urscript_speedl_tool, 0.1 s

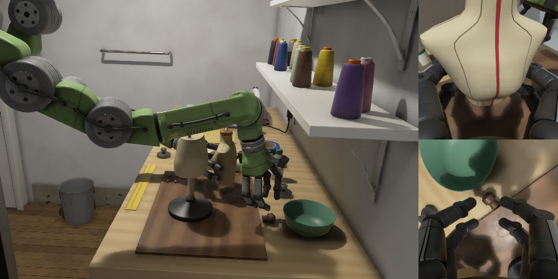R 163 433 787, 29 96 4, -63 22 -75, 32, tips 18 -24 146, 18 24 146, -18 24 147, -18 -24 146. L 63 415 948, 84 28 -46, -48 -1 -88, 86, tips 19 53 147, 18 -49 146, -18 -45 146, -18 46 147. Base. Camera 1410, 1 33 94, 100 -4 0

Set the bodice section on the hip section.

speedl(in_tool([0.008, -0.005, 0.013, -0.02, -0.01, -1.29]), a=5) # right
rq_move(182) # right
set_thumb([0.000, 0.000, 0.000]) # right
set_index([0.000, 0.000, 0.000]) # right
set_middle([0.000, 0.000, 0.000]) # right
set_ring([0.000, 0.000, 0.000]) # right
speedl(in_tool([0.000, 0.000, 0.000, 0.00, 0.00, 0.00]), a=5) # left
rq_move(112) # left
set_thumb([0.000, 0.000, 0.000]) # left
set_index([0.000, 0.000, 0.000]) # left
set_middle([0.000, 0.000, 0.000]) # left
set_ring([0.000, 0.000, 0.000]) # left
set_base([0.000, 0.000, 0.00])
